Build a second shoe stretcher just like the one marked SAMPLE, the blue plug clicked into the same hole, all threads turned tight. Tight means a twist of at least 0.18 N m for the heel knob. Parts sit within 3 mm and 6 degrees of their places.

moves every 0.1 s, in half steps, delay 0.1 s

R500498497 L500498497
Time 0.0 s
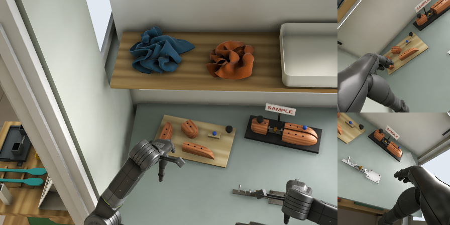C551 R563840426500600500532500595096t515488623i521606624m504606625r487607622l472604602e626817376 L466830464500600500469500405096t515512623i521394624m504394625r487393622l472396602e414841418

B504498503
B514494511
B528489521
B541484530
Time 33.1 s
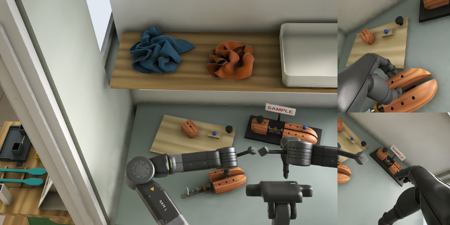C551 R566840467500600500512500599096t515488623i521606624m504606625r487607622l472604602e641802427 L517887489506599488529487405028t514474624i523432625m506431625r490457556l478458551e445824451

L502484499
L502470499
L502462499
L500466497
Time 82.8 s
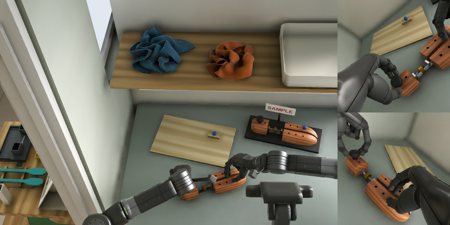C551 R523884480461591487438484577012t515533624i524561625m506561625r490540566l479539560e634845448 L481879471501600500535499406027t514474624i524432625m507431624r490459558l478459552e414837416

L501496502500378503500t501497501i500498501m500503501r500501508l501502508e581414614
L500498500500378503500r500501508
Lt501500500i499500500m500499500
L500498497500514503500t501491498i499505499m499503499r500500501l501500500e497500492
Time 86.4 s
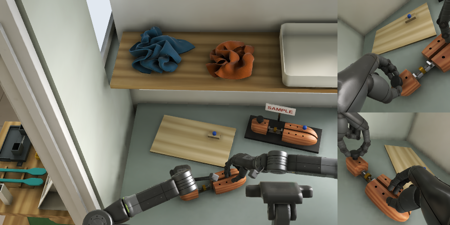C551 R523884480461591487438484577012t515533625i524561625m506561625r490540566l479539560e634844448 L481879471499600499493499400021t516471624i524435625m506434625r490459561l479460555e411842409

Rt497493501 L502496499502608499500t501482494i498510497m499509497r500499497l500500498
L502498499500608497500l500500498
L502496499500606497500t501483495m500508497
L502496499500608497500t500492498i500504499m501503499
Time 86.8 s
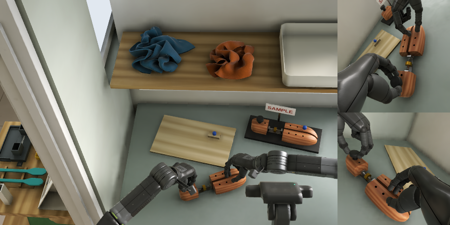C551 R523884480461591487438484577013t515533625i524561625m506561625r490540566l479539560e634844448 L481879471500600499422499437021t515471624i523435625m506435625r490459558l479460553e409847402

L503496500502610499500t500500499i500499500m501500500r500501501l500500501e511474542
L503496500502566499500t500501500m500499500
L502498499502486499500t500501500i500498500m500498500
Rt497493500 L500500497500420500500i500498500m500497500
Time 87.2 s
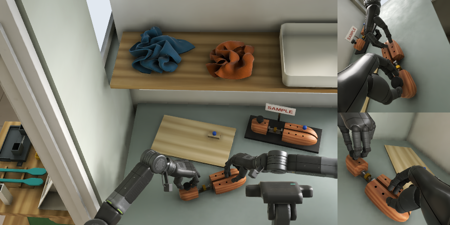C551 R523884480461591487438484577013t515533625i524561625m506561625r490540566l479539560e634844448 L481879471500600500407500464025t516474624i523433625m506433625r490460559l478460554e410845406

L500498497500394500500m500498500
L502496499500392500500
L504498499501394502500t500501500r500500502l501500501
L503498498501394502500i500499500l501500502
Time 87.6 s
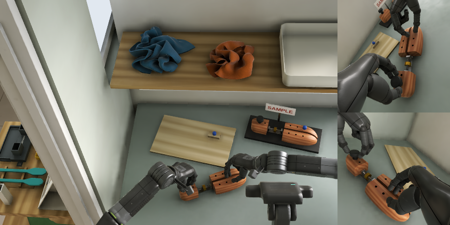C551 R523884480461591487438484577013t515533623i524561625m506561625r490540566l479539560e634844448 L481879471500600500461500408027t516474624i524432625m506432625r490460560l479460555e409846402

Re500506503 L502498499500392500500r500500502e517456557
Rt497494502 L502496499500390500500t500501500m500499500r500500502l500500502
L500496500500384503500r500500502
L502496499500378503500t500501500r500500502l500500502e567406615
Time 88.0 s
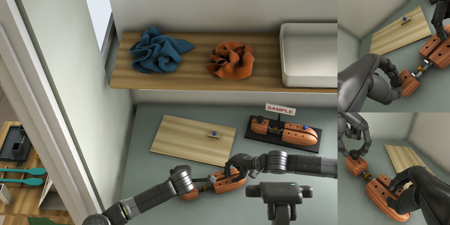C551 R523884480461591487438484577013t515533624i524561625m506561625r490540566l479539560e634844448 L481879471501600500535500406029t515475624i524431625m506431625r490460563l479460557e414836416

L502498499500380503500t500497500i500504500m500504500r500500503l500501503
L502498499500378503500r500500503e590416598
Rt496494502 L502498499500426503500m500504500
L499498498500512503500t500498500i500501500m500501500e496490488
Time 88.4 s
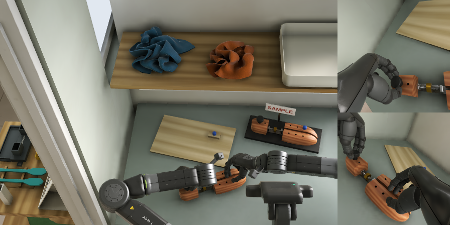C551 R523884480461591487438484577012t516533624i524561625m506561625r490540566l479539560e634844448 L482879471500600501582500443024t515473624i524434625m506433625r490460566l478461560e428821434

L499498496497586500500t501489498i499504499m500505498r500500498l501499498
L499498496497618500500t502481494i499508497m500509496r500500497
L500498497500622500500t501480493i499509497r500500497l501499497
Rt496493501 L500498500503618500500t500480493i499512497m499511496r500500497
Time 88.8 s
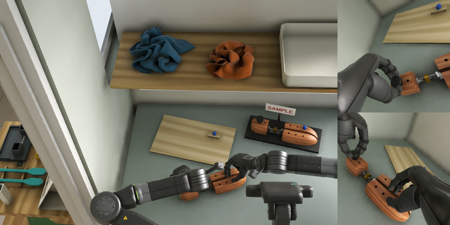C551 R523884480461591487438484577012t515533625i524561625m506561625r490540566l479539560e634844448 L481879471500600499531499405021t517470624i524434625m506434625r490460563l479460557e415833418

L502498499502612499500r500500497l500500498
L502498499500610500500r500500497l500500498
L502498499500608500500t500481494i498510497m500510497r500500497l500500498
Rt497493500 L502498499500608497500t500483495i498509497m500509497l500499498
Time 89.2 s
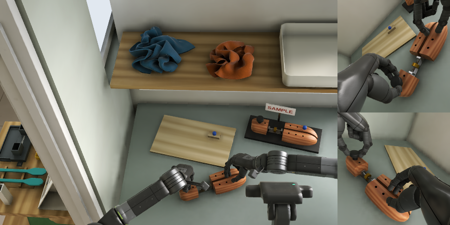C551 R523884480461591487438484577012t515533625i524561625m506561625r490540566l479539560e634844448 L481879471499600500458499409020t516470624i524435625m506435625r490460560l479460555e409846403

L502498499500608497500t499486496i499507498m500507498r500499497l500499498
L500498500500608497500t499487497m500506498l500499498
L502498499500610500500t499488497i499506499l500499498
L503498500502590499500t499489497i499505499m501505498r499499499e513470545
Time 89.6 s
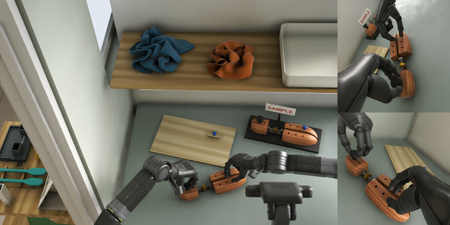C551 R523884480461591487438484577013t515533624i524561625m506561625r490540566l479539560e634844448 L481879471500600500405499469021t516471624i523435625m506435625r490459557l478459552e410845406

Re500514500 L503498500502550499500t499491497l500499499
Lt499491498i500503499m500503499r500499499
Rt497494502 L502498496500502500500t499492498r500499499
Lt500490498m500504499r500499499
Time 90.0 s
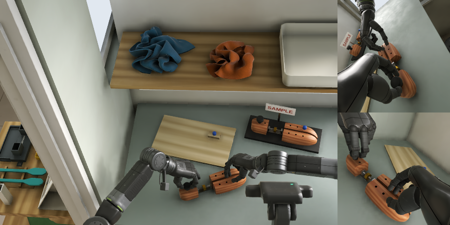C551 R523884480461591487438484577013t515533624i524561625m506561625r490540566l479539560e634845448 L481879471500600500402500481022t515472624i524436625m506435625r490458556l478458551e411843409

L502498499500494500500t500492498m500503499
L502498499500458500500t500497500i500501500m500501500
Rt497494501 L502498499501420502500t500501500i500499500m500499500r500501500
L500498497501396502500t501501500i500498500m500499500
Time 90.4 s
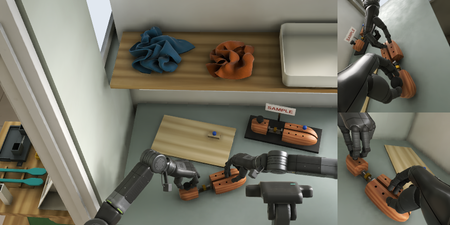C551 R523884480461591487438484577012t515533624i524561625m506561625r490540566l479539560e634845448 L481879471500600500410500457023t514473624i524435625m506434626r490458556l478458551e410845405

L502498499500392500500t501502500i500498500m500498500
L502500499500392500500t501503500i500497500m500498500
L502498499500392500500t500502500m500498499
L502498499500392500500t500495500i500504500m500505500r500502510l501503509
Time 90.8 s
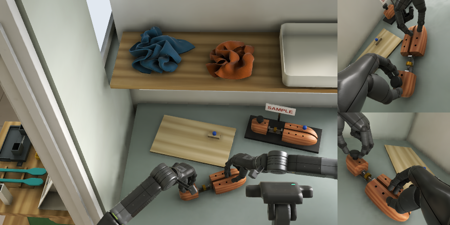C551 R523884480461591487438484577012t515533624i524561625m506561625r490540566l479539560e634845448 L481880471500600500461499408029t515476624i524432625m506431625r490458556l478458551e409846403

L503496500500392500500t500494499i499503499m500504499l501503508e524450569
L503498500501404502500t501488497i499506499m500506498r500500505l501501504
Rt496493502 L502498499501472502500t502482494i498508497m500509496r500499498l500499498
L502498499500548500500t503479493i499510497m500510496r500500497
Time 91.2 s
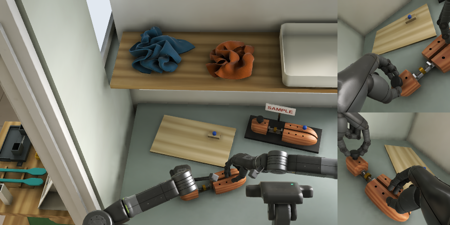C551 R523884480461591487438484577012t516533624i524561625m506561625r490540566l479539560e634845448 L482879471500600500515500401022t514471624i524435625m506434625r490460563l479460557e413839414

L500498497499598498500t503479493i499510497r500500497l500500498
Rt496493501 L500498497500608500500r500500497l500499498
L502498499500608500500l501499498
L503496500502606499500r500499497l501499498
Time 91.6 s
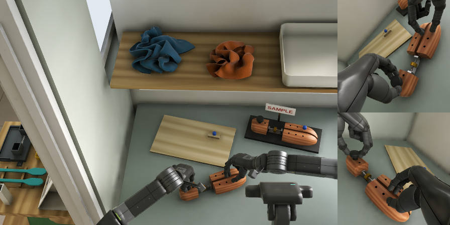C551 R523884480461591487438484577012t514533625i524561625m506561625r490540566l479539560e634845448 L481879471500600499450499413021t515470624i524435625m506434625r490460560l479459554e409846402

L503498500502608499500
L502498499502608499500r500499498l500500498
L503496498500604500500
Re497506502 L504496499502570499500e510478537
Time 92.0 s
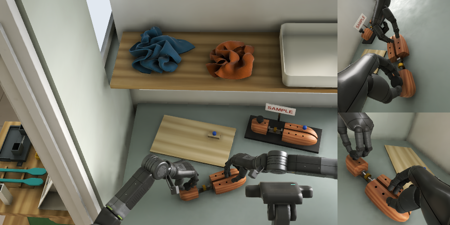C551 R523884480461591487438484577013t515533625i524561625m506561625r490540566l479539560e634845448 L481879471500600500405500468021t516471624i524435625m506435625r490459557l479459552e410845407

L504496499502532499500r499499499l500499499
hold
hold
hold
R502514496 L503498498498496501500t500489497i499505499m500504499
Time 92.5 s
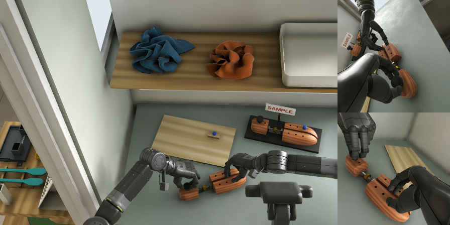C551 R523884480461591487438484577013t515533625i524561625m506561625r490540566l479539560e634845448 L481879471501600500402501481021t517471624i524435625m506436624r490458556l478458551e411843409

R502518496t497494500 L503498498498490501500t500499500i500500501m500501500
R502520496 L502496496500480500500t500501500i500499500m500499500
R502522496 L502498496501466502500t500501500i500498500m500498500
L502500496501438502500t501501499i500497499m500497499
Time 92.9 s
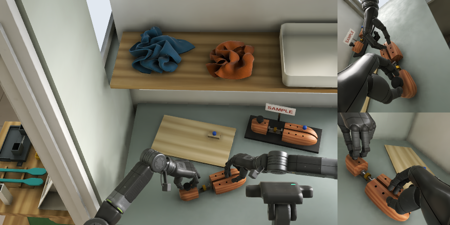C551 R523884480461591487438484577012t516534623i524561625m506561625r490540566l479539560e635845448 L481879471500600500405500469025t516474624i524434625m506434625r490458556l478458551e410844407

R500520497 L500500497498414501500t499499500i500501500m500501500r500501505l500502504
L500498497500400500500t499500500i500504500m500504500r500502510l501503508
Rt495492502 L502498499500396500500t499501501i500503501m500503501
L503498500503414500500t499500500i500499500m499500500
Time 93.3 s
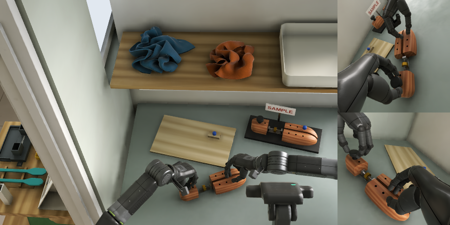C551 R523884480461591487438484577012t516534623i524561625m506561625r490540566l479539560e634845448 L482879470500600500441500419025t515474624i524435625m507433626r490460565l479461558e409847402

L501498502502454499500t501489498i499503499m499505498r500500499l500500501
Rt495492503 L500498500500498500500t502478494i498509497m500510496r500500497l500500498
L500498500498538501500t503473490i498512496m500513494
Rt494492502 L500498500498560501500i498512496r500500497l501500497
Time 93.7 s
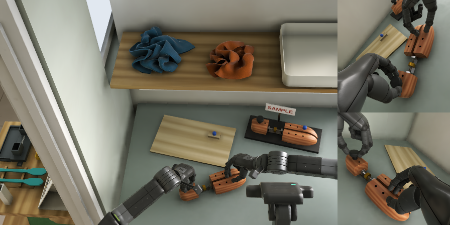C551 R523884480461591487438484577011t516534624i524561625m506561625r490540566l479539560e634845448 L481879471500600500449500414020t516470624i524436625m506435625r490460564l479461558e409847402

L500498500500570500500t501474491i498514496m499514495r500500497
L502498499502570499500l501499498
L503498500500572500500r500500497l500499498
L503498500500572500500t499475490l500500498
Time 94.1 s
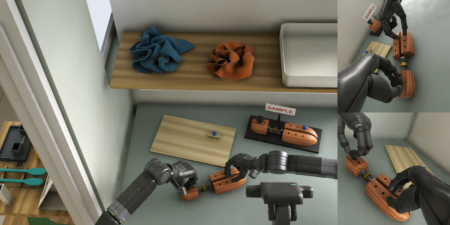C551 R523884480461591487438484577012t515534624i524561625m506561625r490540566l479539560e634845448 L481879471500600500416500446019t518470624i523436625m505436625r490460560l479460555e409847403

L502498499500572500500t498474490r500499497l500500498
Re497512502 L502498499499558498500e510480530
Rt494492502 L502498499500532500500t496474490m501511495r500499498l500499498
hold
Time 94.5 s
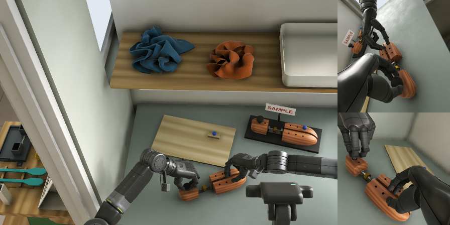C551 R523884480461591487438484577012t515533624i524561625m506561625r490540566l479539560e634845448 L481879471500600500402500481019t519470624i523436625m505437625r490459558l478460552e411843409

hold
Rt494491501 Lt494474490r500499499l500499499
L502498499500500500500t496480493i499510496m500509496
L502498499500496500500t498493498i500503499m500503499
L502498499500490500500t500501500i500499500m500499500r500501501l500501501
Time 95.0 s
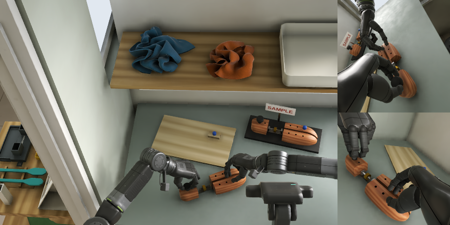C551 R523884480461591487438484577012t515533624i524561625m506561625r490540566l479539560e634845448 L481879471500600500402500480020t519471624i523436625m506436625r490458556l478458551e411843409

L502498499500482500500t500501500i500499500m500499500
L502498499500468500500t500501500i500498500m500498500
L502498499500440500500t500502500i500498500m500498500
L502500499500414500500t496500500i500501500m501500500r500500504l501501504
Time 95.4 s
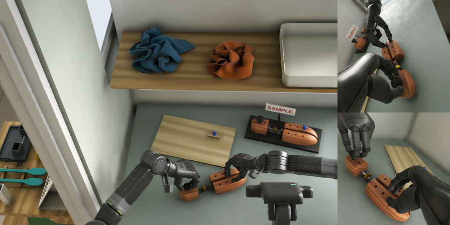C551 R523884480461591487438484577012t515534624i524561625m506561625r490540566l479539560e634845448 L481879471500600500409500458025t519474624i524433625m506434625r490459557l478459552e410845405

Rt494490502 L502498499500400500500i500504500m501500500r500500509l501501508
L502498499500394500500
L502498499500416500500t499495499i500501499m500503499
L501498502500454500500t501484496i499506498m499508497r500500499l500500499
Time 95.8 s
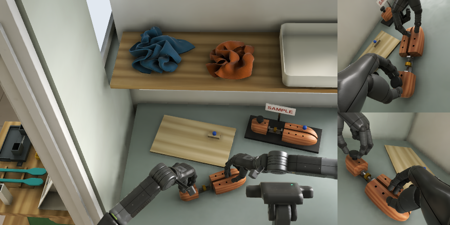C551 R523884480461591487438484577012t515534624i524561625m506561625r490540566l479539560e634845448 L482879470500600500453500412024t515473624i524435625m507432626r490459566l479461560e409847402

L500498503500500500500t502475492i498511497m499513495r500500497l501500497
Rt494489501 L498498501500538500500t503474490i498512496m499515494
L500498500500562500500t503474490i498513496m500515494r500500497l501500497
L500498500500570500500m500515494r500500497
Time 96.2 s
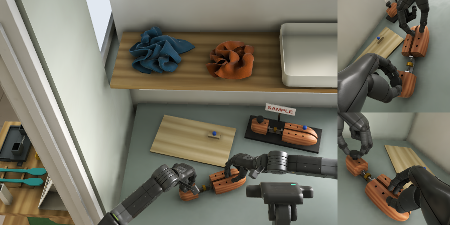C551 R523884480461591487438484577012t515534624i524561625m506561625r490540566l479539560e634845448 L481879470500600500440500420019t518469624i524436625m506435625r490460563l479461556e409848401

L502498499500570500500t498478492i498512496m500512495l500500498
L502498499500570500500t495476491i498514495m500512495r500500497l500500498
L502498499500572500500t493475490i498515495l500500498
Rt494490502 L502498499500574500500t492475490r500499497l500499498e507480537
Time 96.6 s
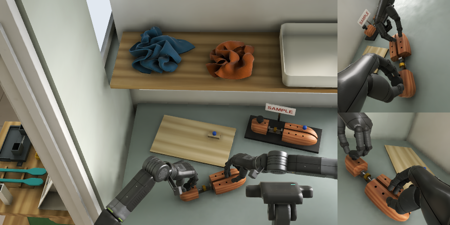C551 R523884480461591487438484577013t515533624i524561625m506561625r490540566l479539560e634845448 L481879471500600500410500456018t523469624i523435625m506437625r490460559l479460554e410846405

L503498498500558497500t491475490l500499498
L502498499502532499500
Lt489475490r499499499l500499499
Rt494491502 Lt487476490l500499499
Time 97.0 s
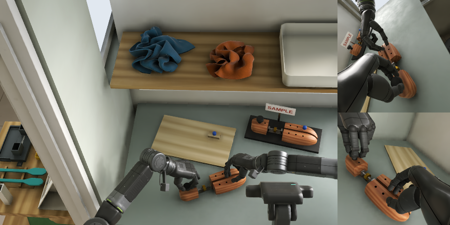C551 R523884480461591487438484577012t515533624i524561625m506561625r490540566l479539560e634845448 L481879471500600501402500481017t523469623i523436625m505437625r490459557l479459552e411844409

hold
Lt495482494i499510497m500508497r500499499
L502498499500498500500t496494498i500503499m500503499r501500500
Rt494490501 L502498499498494501500t500501500i500499500m500499500
L502498499498486501500t499501500i500499500r500501501
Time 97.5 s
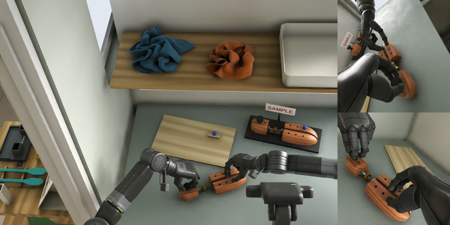C551 R523884480461591487438484577012t515534624i524561625m506561625r490540566l479539560e634845448 L481879471500600501402500479018t524469623i523436625m505436625r490458556l478458551e411844408

L502498499500476500500t499502500i500498500m500498500l500500501
L500498500500450500500t499502500i500498500m500498500
Rt494490502 L500498500500424500500t491502500i501502500m501499500r500501509l501502508
L502498499500410500500t492502501i501504500
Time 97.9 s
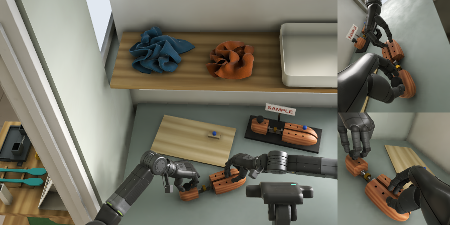C551 R523884480461591487438484577012t515533624i524561625m506561625r490540566l479539560e634845448 L481879471500600500410500456024t523472624i523433625m505433625r490459558l478459552e409846404

L502498499502414499500i500502500m501500500
L502498499502444499500t499491498i499503499m500505498r500500501l500500501
L500498500500480500500t501480494i498507497m500510496r500500497l500500498
Rt494489502 L500500500498516501500t502477493i498510497m500511496
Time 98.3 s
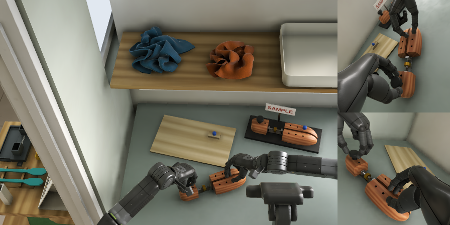C551 R523884480461591487438484577012t515534624i524561625m506561625r490540566l479539560e634845448 L481879470501600501440501420021t515471624i524435625m506434625r490460565l479461558e409847401

L501498502498540501500t501484495i499508498m500509497r500500497l501500497
L501498502500552500500t501484495i499509498m500510497r500500497
Rt494489501 L501498502500556500500t499484495l501500498
L502500499500556500500t497480493i498511496m500510496r500500497l500500498
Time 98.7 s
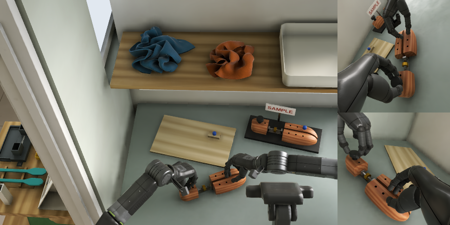C551 R523884480461591487438484577012t515533624i524561625m506561625r490540566l479539560e634845448 L481879471500600500422500438020t520470624i524435625m506435625r491460561l479461556e409847403

Rt494489501 L503500498500556500500t495478492i498512496m500510496l500500498
L502500499500556500500t494475490i498513495m500511495r500499497l500500498
Rt494489502 L502498499500554500500t493476491i499513496l500499498
L500498500500536500500t492476491i499511496m500512495r499499498
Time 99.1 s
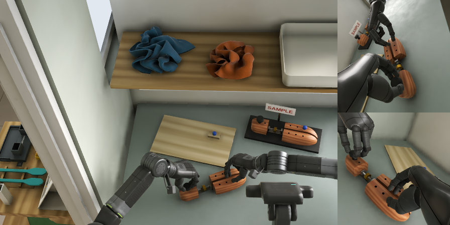C551 R523884480461591487438484577012t515533624i524561625m506561625r490540566l479539560e634845448 L481879470500600500403500474017t522469623i523437624m506436624r491459558l479460553e410845408

Lt491477491r499499499l500499499
Lt491477491i499508497l500499499
hold
Rt494489502 Lt490478491i499507498m500513495r500499499l500499499
R504512495 L502500499500492500500t495489496i499504499m500507498
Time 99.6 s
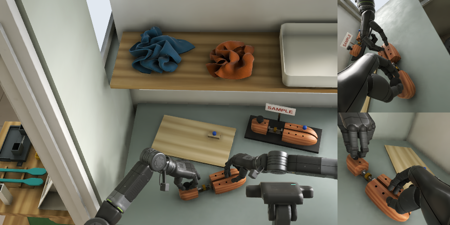C551 R523884480461591487438484577012t515533624i524561625m506561625r490540566l479539560e634845448 L481879470500600500402501481016t521468623i524440624m506435625r490458557l478458551e411845409

R504494489500500497500 L502500499500478500500t501500500i499500500m500501500r500501500l500501500
R509472476503502490500t495481502i500507501m500507500 L502498499500466500500t500501500i500499500m500499500r500501501l500501501
R516450454505502484500t496476500i500512500m500513500 L502498499498460501500t500501500i500498500m500499500
R523436431509504476500t502491499i500512500m500512500 L500498497500458500500t500501500i500497500m500498500
